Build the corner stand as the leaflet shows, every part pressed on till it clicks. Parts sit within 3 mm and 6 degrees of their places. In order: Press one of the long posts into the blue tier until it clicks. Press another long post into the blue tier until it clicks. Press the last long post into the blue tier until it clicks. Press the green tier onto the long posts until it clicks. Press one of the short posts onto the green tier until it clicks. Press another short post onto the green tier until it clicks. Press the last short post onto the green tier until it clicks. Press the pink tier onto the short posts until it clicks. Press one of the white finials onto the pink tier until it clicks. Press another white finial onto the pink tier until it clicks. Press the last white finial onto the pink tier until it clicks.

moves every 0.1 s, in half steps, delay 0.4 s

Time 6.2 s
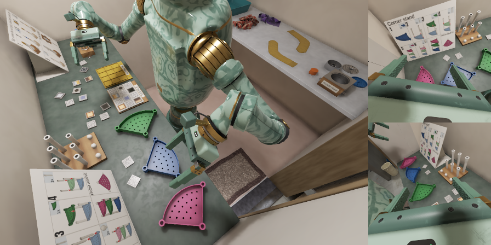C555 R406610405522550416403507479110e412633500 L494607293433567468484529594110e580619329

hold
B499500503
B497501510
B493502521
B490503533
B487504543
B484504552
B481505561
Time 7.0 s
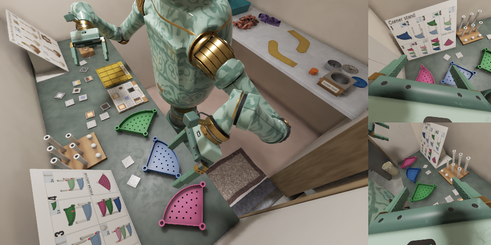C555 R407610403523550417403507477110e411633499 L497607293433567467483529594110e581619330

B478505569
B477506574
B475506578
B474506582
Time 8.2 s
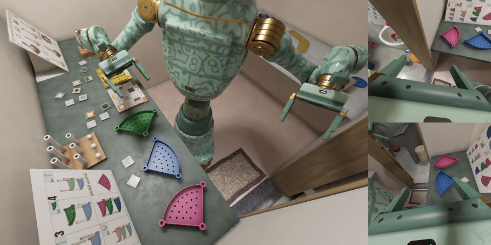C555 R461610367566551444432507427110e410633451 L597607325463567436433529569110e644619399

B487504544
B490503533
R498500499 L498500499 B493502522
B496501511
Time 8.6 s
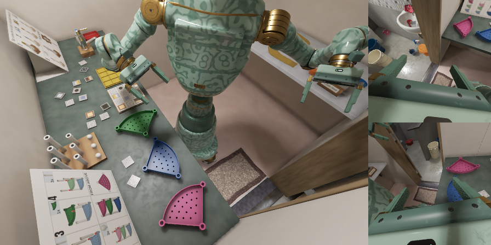C555 R481610363575551457447507415110e416633435 L623607348476567430421529555110e656619431

hold
hold
hold
hold
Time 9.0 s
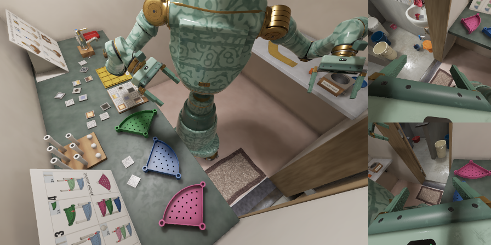C555 R491610362578551464455507411110e421633427 L633607360482567428417529548110e659619448

hold
R503478484500500500460
R505456463500500500460
R509436442500500500460
R510426432500500500470
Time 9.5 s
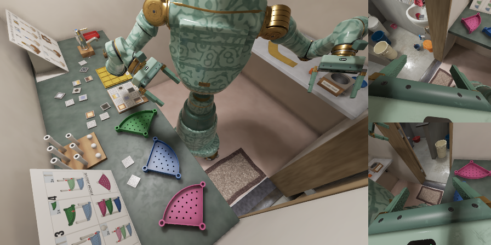C555 R491610362579550464455507411110e421633427 L633607360482567428417529547110e660619449

R508428437
R507440448
R503464471e514476465
hold
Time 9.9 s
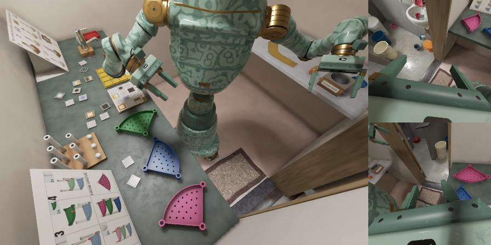C555 R492603355579550464455507411055e422628417 L633607360482567428417529547110e660619449

R500498500
hold
hold
R502498501
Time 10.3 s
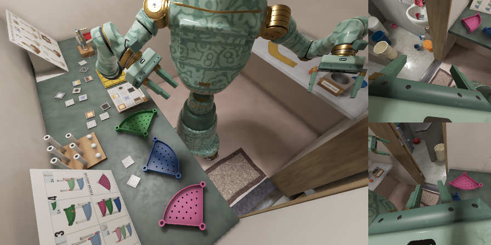C555 R493590345579551465455507411040e424618403 L633607360482567428417529547110e660619449

R504496501497498497500
R510492501494494495500e496498502
R514490499491490492500e492494504
R518484497489488488500e491494505
R521480497487486484500e491494505
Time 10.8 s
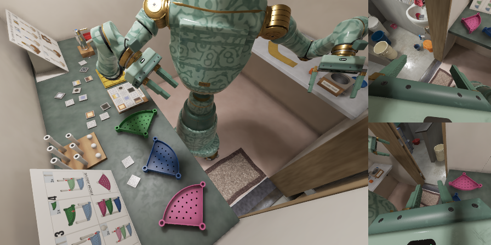C555 R494590345579550464455507411040e425619403 L633607360482567428417529547110e660619449

R522474495485486480500e489494507
R524468494485488474500e489494507
R522460490484490469500e488492508
R515454482484494463500e484492510
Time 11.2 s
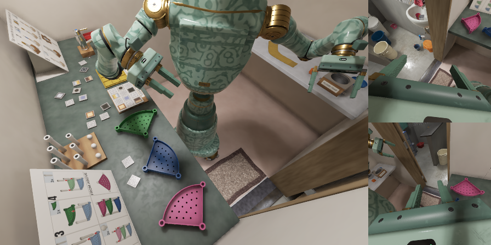C555 R496588344583544467461504408040e424618404 L633607360482567428417529547110e660619449

R506450474485500459500e484490510
R495450462487508456500e484490513
R480448449492516454500e484488513
R461454434496526452500e483488514
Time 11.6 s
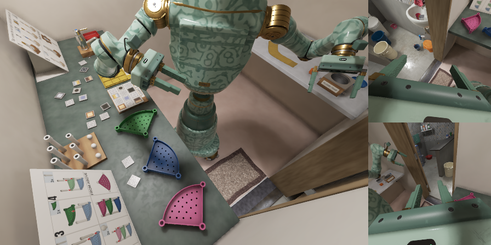C555 R501582343592526471469500405040e421616405 L633607360482567428417529547110e660619449

R441466417500536453500e483490514
R422482403506546455500e482488516
R398504394512556461500e482488516
R378530390520564467500e482488519
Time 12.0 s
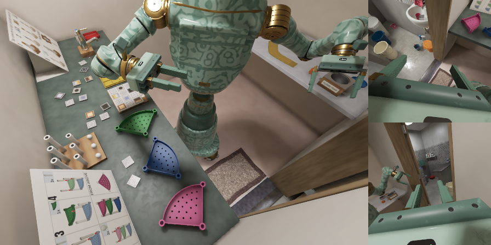C555 R500571335594494465465501406040e418614407 L633607360482567428417529547110e660619449

R360558393526570475500
R348584404534572481500e482486519
R338608422540574489500e482486519
R332630446547574497500e482486519
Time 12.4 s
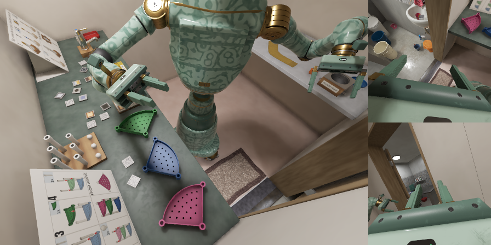C555 R485567316573469439441518421040e414611410 L633607360482567428417529547110e660619449

R333642472550570503500e483486517
R339646499553564508500e486486517
R351644522556558511500e487486515
R365636543558552512500
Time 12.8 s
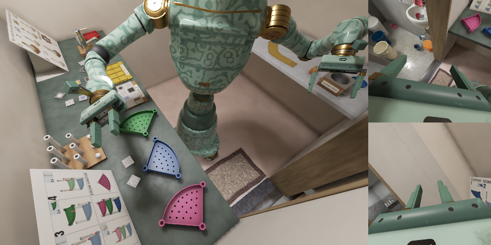C555 R454583296529479407416542465040e411608413 L633607360482567428417529547110e660619449

R380624559557546513500
R397608568552540512500
R413592570549532510500
R430576569543526507500
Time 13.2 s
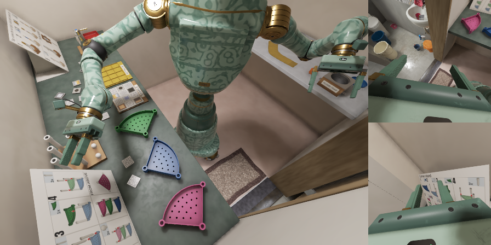C555 R421612294484516403411541521040e408606417 L633607360482567428417529547110e660619449

R444560560538520508500
R459544549529516506500
R472530537520512504500
R485516524512506502500
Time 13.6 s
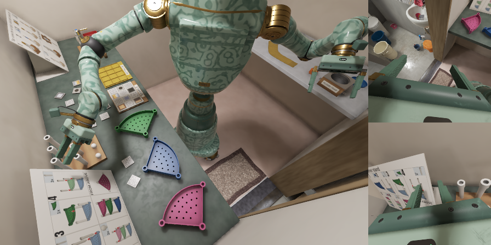C555 R399636307456547423420519557040e406604420 L633607360482567428417529547110e660619449

R494506510507502501500
hold
hold
hold
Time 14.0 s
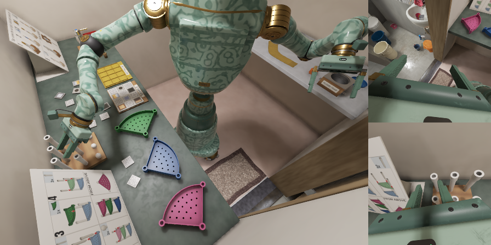C555 R389646318446559440427502568040e405604421 L633607360482567428417529547110e660619449

R494514492
R483530483498502499500
R474546475
R471550473
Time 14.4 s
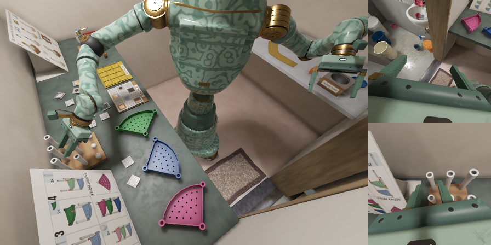C555 R389647319445561443428500569040e405604421 L633607360482567428417529547110e660619449

R471548473
R472542474
R475534474497500500500
R476526475
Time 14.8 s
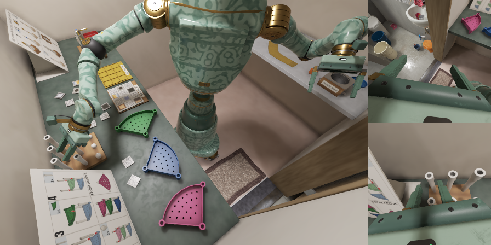C555 R385652316445561443428501570040e407606418 L633607360482567428417529547110e660619449

R481518482
R489512488
hold
R498500499
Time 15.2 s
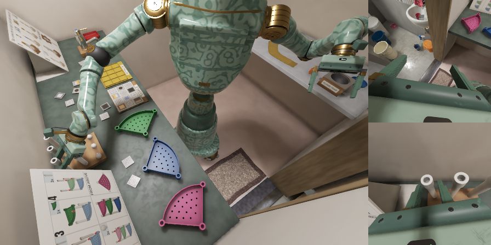C555 R380661311445561443428501570040e412610412 L633607360482567428417529547110e660619449

hold
hold
R502500501500500500460
hold
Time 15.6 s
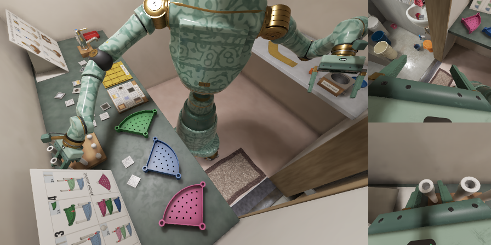C555 R377664308445560442428501570040e415611409 L633607360482567428417529547110e660619449

hold
R500498500
hold
hold
hold
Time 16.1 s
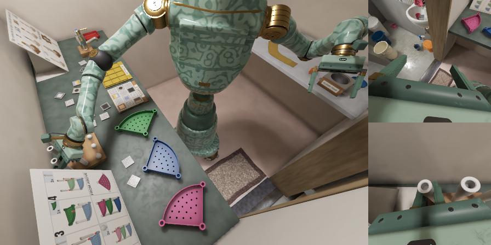C555 R377664308445560442428501570017e415611409 L633607360482567428417529547110e660619449

R500482500
R502464501
R507442501
R518430500500498500500e477468512
R549424497500494500500
R576428496500488500500
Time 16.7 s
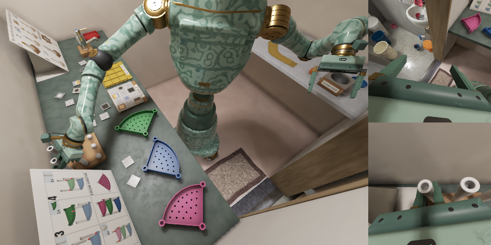C555 R377663308445560443428501570016e415610409 L633607360482567428417529547110e660619449

R595434496500486500500
R603442495500486500500
R609458494500486500500
R613472493501484498500
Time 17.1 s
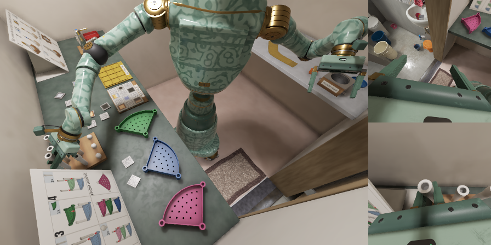C555 R382650308446560441427501568016e410605411 L633607360482567428417529547110e660619449

R617486494500482500500
R620494493500482500500
R617504494500484500500
R619508492500484500500
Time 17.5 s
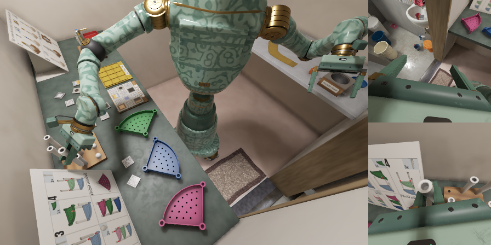C555 R402639307452560436420501561016e410603411 L633607360482567428417529547110e660619449

R617512494500484500500
R617514494500484500500e539514465
R616518495500482500500
R617518494498482499500
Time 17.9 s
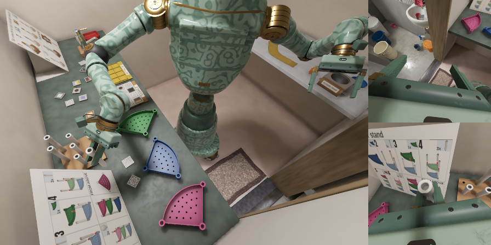C555 R427637305460560431414500550016e414605406 L633607360482567428417529547110e660619449

R616522495500484497500
R616520495500484500500
R616522495500484500500
R614520494500484500500
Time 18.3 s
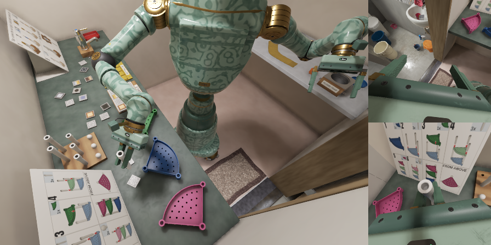C555 R451640303468560427408500540016e422609399 L633607360482567428417529547110e660619449

R609520497500484500500
R598522498500484500500
R569530498
R537538500498494499500
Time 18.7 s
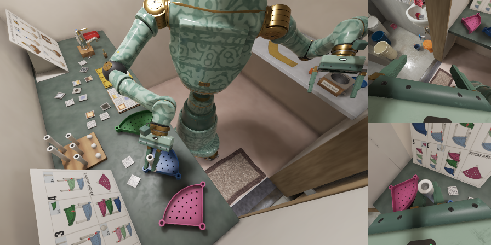C555 R475645302477560424404500529016e434614392 L633607360482567428417529547110e660619449

R513528500
hold
hold
hold
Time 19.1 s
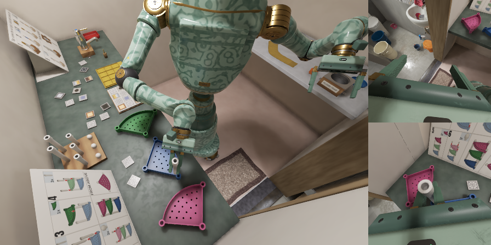C555 R495650301484561422402500520016e446617387 L634607360482567428417529547110e660619449

hold
hold
hold
hold
hold
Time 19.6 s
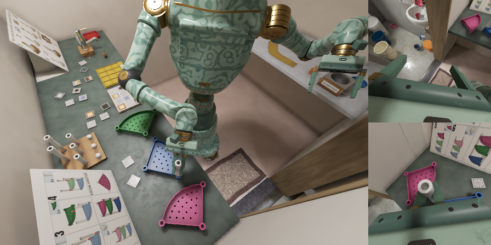C555 R496654301485560421402500519016e447619388 L633607360482567428417529547110e660619449

hold
R500504500502500501500
R500508500
R500514500
R499516502
R499518502
R500520500
R500524500
R502522501
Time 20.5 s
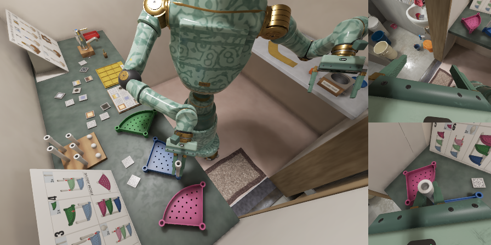C555 R496655300485561422402500519016e447619388 L633607360482567428417529547110e660619449

R500524503
R499528502
R500530500
R500530500
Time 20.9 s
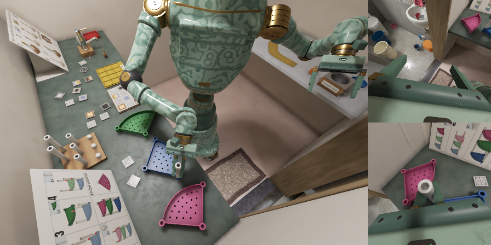C555 R496659300485560422402500519016e448620388 L633607360482567428417529547110e660619449

hold
hold
R498516499
R497502500
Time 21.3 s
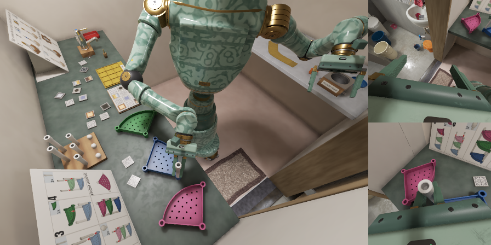C555 R496659301485559421402499519016e448620388 L633607360482567428417529547110e659619449

R498500499
R500500500501500498524
hold
hold
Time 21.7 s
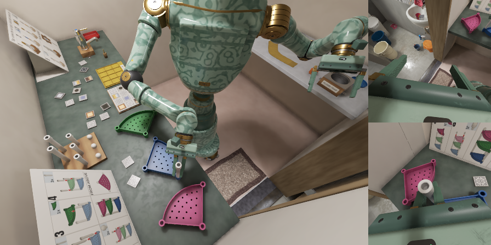C555 R496659301485560421402499519016e448620388 L633607360482567428417529547110e659619449

hold
R499494502
R499472510
R500446518
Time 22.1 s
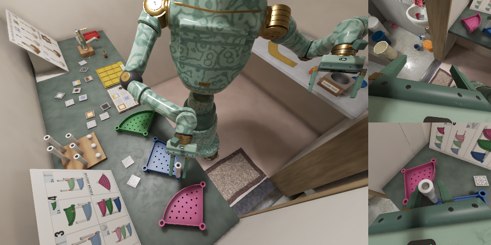C555 R497659300485561422402500519040e448620388 L633607360482567428417529547110e660619449

R501420530
R497408541500502500500
R484414560500506500500
R472430578500510500500
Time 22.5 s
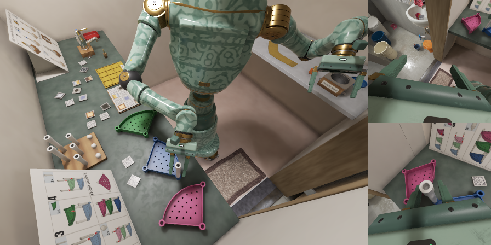C555 R496656302485561422402500519040e447620388 L633607360482567428417529547110e660619449

R457444586500512500500
R442452585500514500500
R421472570502514501500e444502539
R403490554502516501500
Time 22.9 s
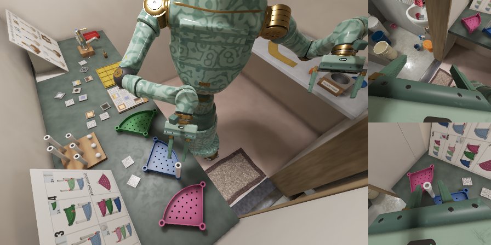C555 R495639312484561422402500521040e442617389 L634607360482567428417529547110e660619449

R390504536502516501500
R384512523502514501500
R385518513500514500500
R386522509500514500500
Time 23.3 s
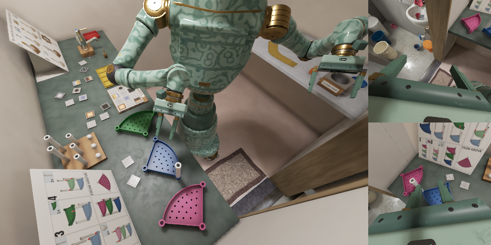C555 R482631328477561424404500529040e433619396 L634607360482567428417529548110e660619449

R387524502500512500500
R386526499500512500500
R388530497502512501500
R389530496502512501500
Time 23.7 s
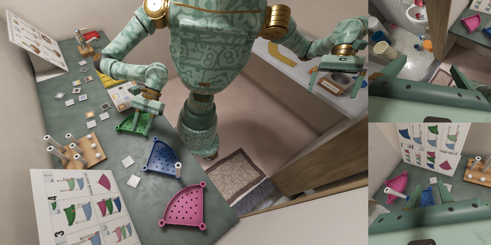C555 R459634333470561427408500538040e417615409 L633607360482567428417529548110e660619449

R390530494500510500500
R390530494500510500500
R390530494500510500500
R390530494500512500500
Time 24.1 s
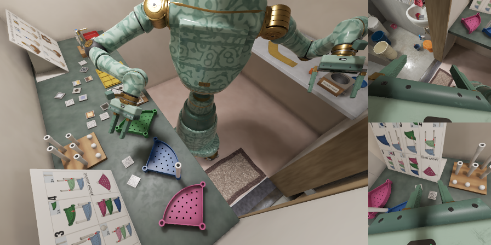C555 R435639332463561430411500546040e407609422 L633607360482567428417529547110e660619449

R390530494500512500500
R390530494500510500500
R390530494500510500500
R393530494500510500500
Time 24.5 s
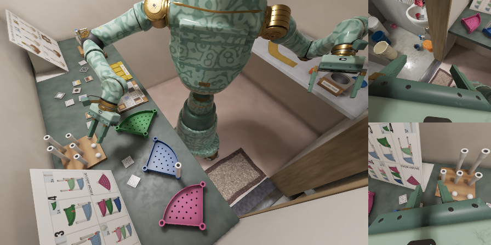C555 R412646331458561433415500553040e402604431 L633607360482567428417529547110e660619449

R406526494500510500500
R424520494500508500500
R459512497
R484504500
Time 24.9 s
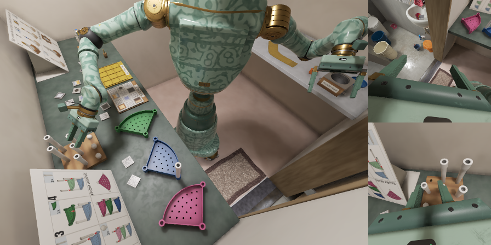C555 R389652330453561436420501559040e400602434 L633607360482567428417529547110e660619449

R499500502
hold
hold
hold
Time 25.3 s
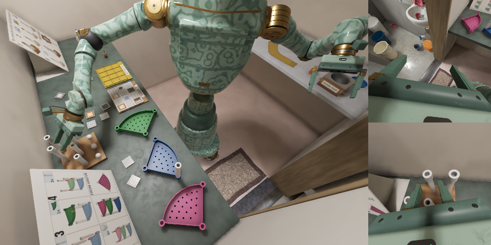C555 R376655329451561438422501563040e401603433 L633607360482567428417529547110e660619449

R503500500
hold
R503500500
hold
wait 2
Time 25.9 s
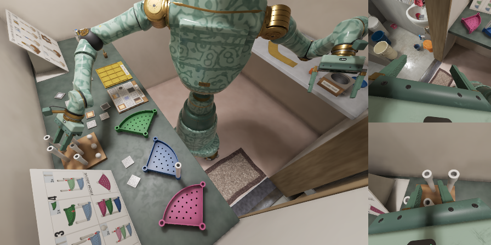C555 R376655329451561438422501563040e401603433 L633607360482567428417529547110e660619449

R486514486
R475528471500502500500
R470536462
R471534463
R478526474
R486518483
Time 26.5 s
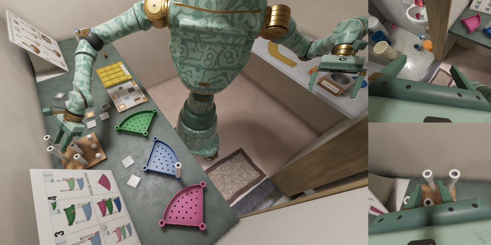C555 R375656328451561438422501563040e402604432 L633607360482567428417529547110e660619449

R492508491
hold
hold
R502498501500500500460
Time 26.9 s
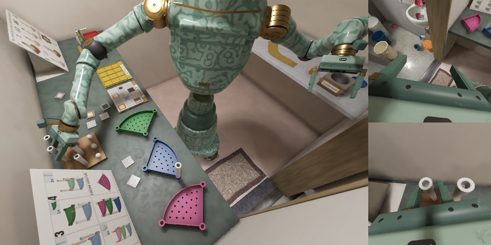C555 R369663321450561439423501564040e406609423 L633607360482567428417529547110e660619449

hold
hold
hold
hold
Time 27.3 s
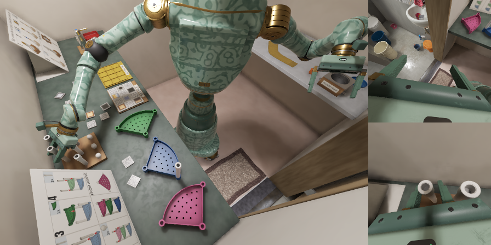C555 R368665320450561438423501564040e407610422 L633607360482567428417529547110e660619449

hold
hold
hold
R497500500
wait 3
R500484500
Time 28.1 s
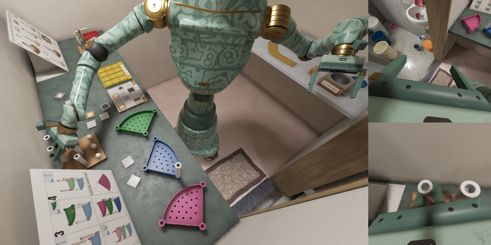C555 R368664320450561439423501564016e407610422 L633607360482567428417529547110e660619449

R500464500
R503442500
R509426495500498500500
R523412485
R538402477502496501500
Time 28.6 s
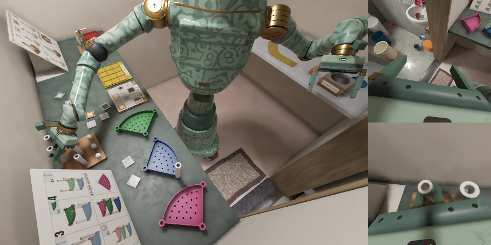C555 R368664320450561439423501563016e407609422 L633607360482567428417529547110e660619449

R549402473500494500500
R556406471500494500500
R574426473500494500500
R595450477500492500500
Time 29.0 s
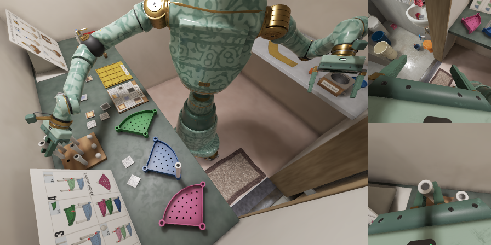C555 R370649319451561438422501563016e404604424 L633607360482567428417529547110e660619449

R608476483500492500500
R610496487500492500500e512506479
R611516491500492500500
R612526494500492500500
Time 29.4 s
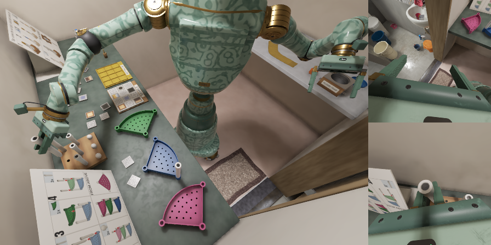C555 R382631313453562436420501559016e404599420 L633607360482567428417529547110e660619449

R609534497500492500500
R608538499500492500500
R608540499500492500500
R608542499500492500500
